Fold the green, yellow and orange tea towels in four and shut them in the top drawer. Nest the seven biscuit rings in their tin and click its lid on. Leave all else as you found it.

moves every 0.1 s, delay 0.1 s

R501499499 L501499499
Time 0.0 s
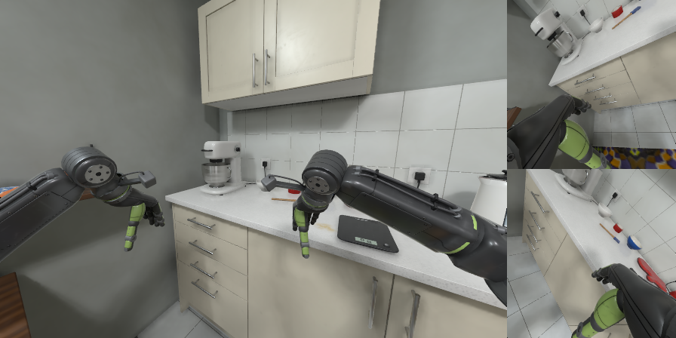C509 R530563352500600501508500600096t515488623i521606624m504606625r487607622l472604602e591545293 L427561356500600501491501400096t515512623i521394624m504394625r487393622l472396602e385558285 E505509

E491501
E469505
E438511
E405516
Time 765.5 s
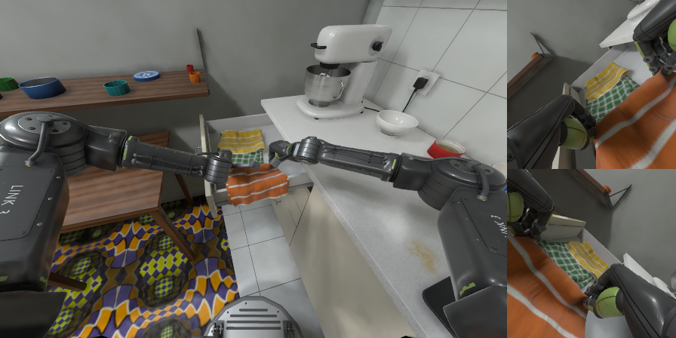C545 R518618377487596524454473585000t515538625i522551626m502552626r487546622l472549610e597564300 L476618366497596528510528404000t514459624i520447626m505448625r488453622l472451609e414544306 E500545

B508502500
B509502500
B510503500
B510503500
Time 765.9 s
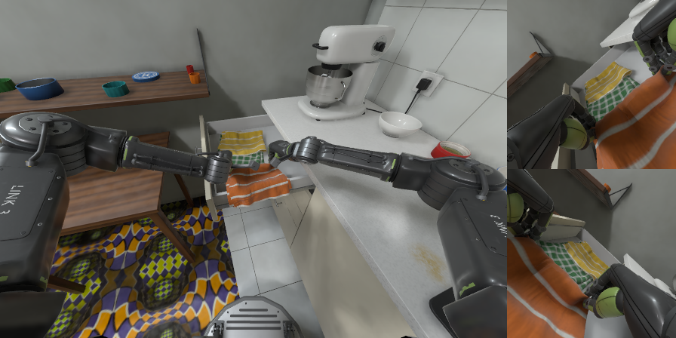C545 R518618377487596524454473585000t515538625i522551626m502552626r487546622l472549610e597564299 L476618366497596528510528404000t514459624i520447626m505448625r488453622l472451609e415544305 E500545

B510503500
B509503500
B509502500
B508502500
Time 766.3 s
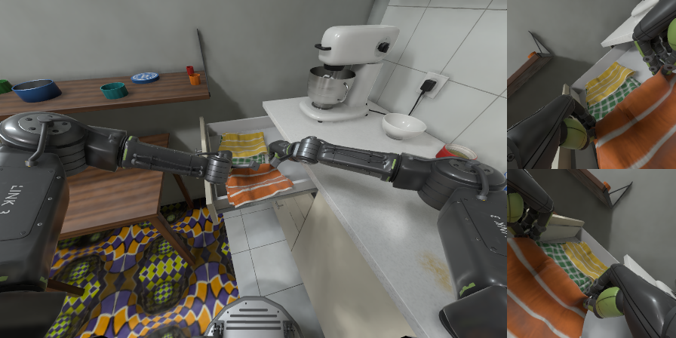C545 R518618377487596524454473585000t515538625i522551626m502552626r487546622l472549610e597564299 L476618365497596528510528404000t514459624i520447626m505448625r488453622l472451609e415544305 E500545

B507502500
B506502500
B505501500
hold
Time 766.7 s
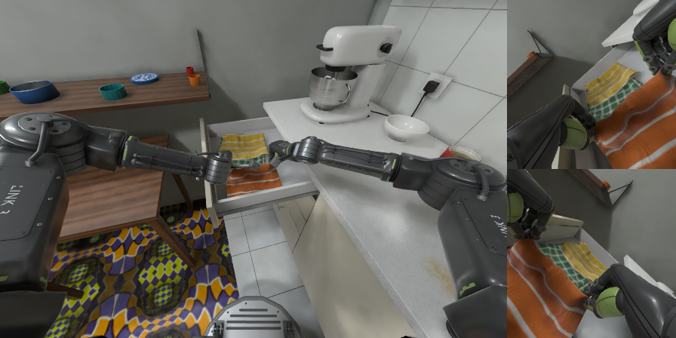C545 R518618377487596524454473585000t515538625i522551626m502552626r487546622l472549610e597564299 L476618365497596528510528404000t514459624i520447626m505448625r488453622l472451609e414544305 E500545

hold
B500500500
B501500500
hold
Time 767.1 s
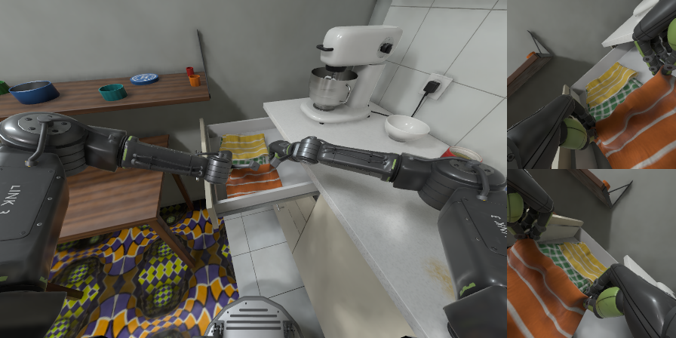C545 R518618377487596524454473585000t515538625i522551626m502552626r487546622l472549610e596564300 L476618365497596528510528404000t514459624i520447626m505448625r488453622l472451609e414544306 E500545

B502501500
B503501500
B503501500
B503501501
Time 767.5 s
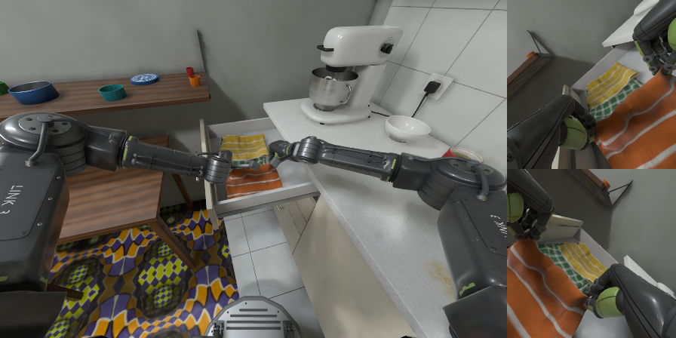C545 R518618377487596524454473585000t515538625i522551626m502552626r487546622l472549610e596564299 L476618366497596528510528404000t514459624i520447626m505448625r488453622l472451609e414544305 E500545

B503501500
B504501500
B504501500
B504501500
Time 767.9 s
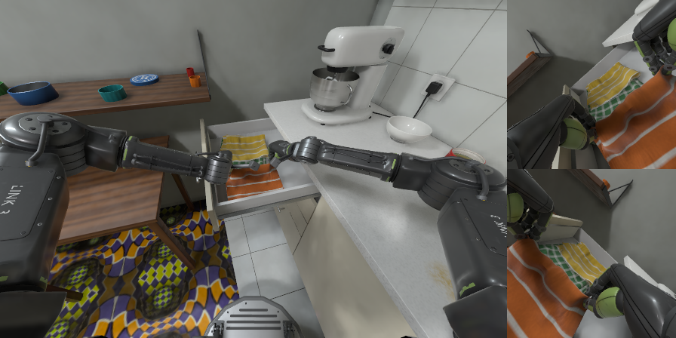C545 R518618377487596524454473585000t515538625i522551626m502552626r487546622l472549610e597564300 L476618366497596528510528404000t514459624i520447626m505448625r488453622l472451609e414544305 E500545

B504501500
B505501500
B505501500
B505502500
